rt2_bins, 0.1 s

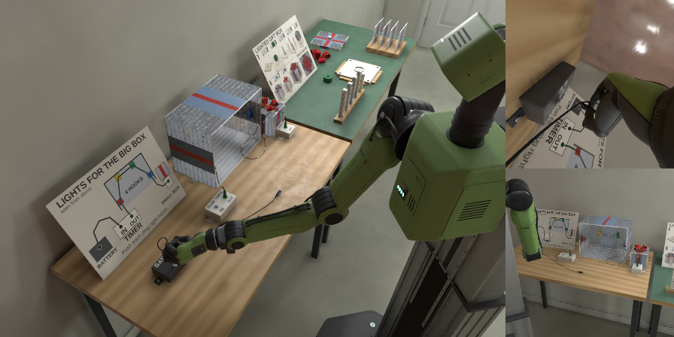R 686 -264 98, 75 -63 -20, 65 76 1, 0, tips 18 36 106, 19 55 109, 7 46 62, -10 44 55. Base. Camera 564 536 1133, -13 -72 -68, -98 19 -1

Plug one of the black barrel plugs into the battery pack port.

0 128 128 128 127 128 128 255 128 124 131 127 130 131 128 128 128 128 128 128 128 128 128
